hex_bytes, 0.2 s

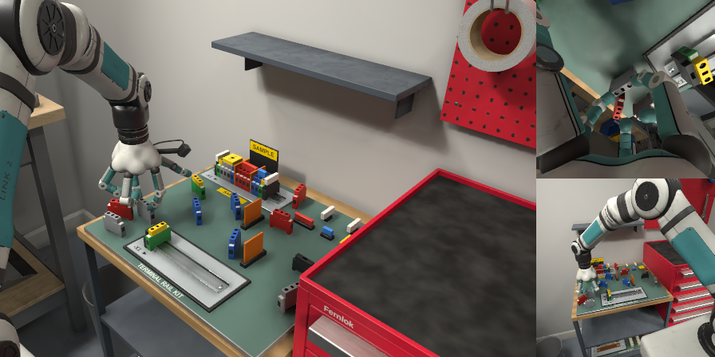R -258 585 893, 0 100 0, -71 0 -71, 103, tips 0 -125 123, 25 -7 148, 16 22 108, -16 22 108, -25 -7 148. Base. Camera 650, 1 50 86, 100 -3 0

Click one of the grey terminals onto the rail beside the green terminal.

8008008008008008005838007EE7EE7DE7F07F380080080080080080081D7FE7E6800800800
